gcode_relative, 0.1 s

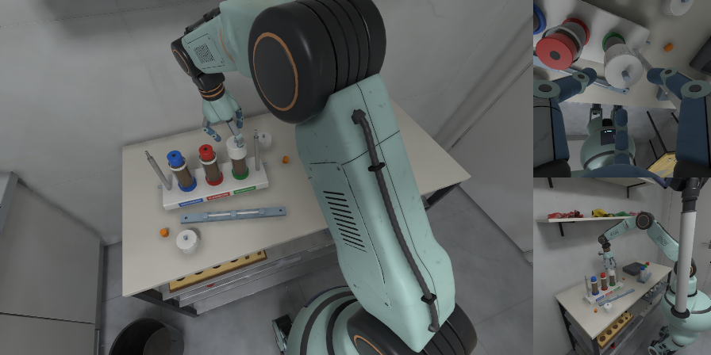R 547 118 246, -1 -18 -98, -25 -95 18, 70, tips 0 -43 147, 37 21 147, -38 21 146. Base. Head -19 55. Camera 39 186 747, 54 -19 -82, -33 -95 0

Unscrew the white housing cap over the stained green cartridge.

G91 G1 X0.5 Y-1.5 Z-0.3 A0.3 B-0.2 C-0.6 S69.7
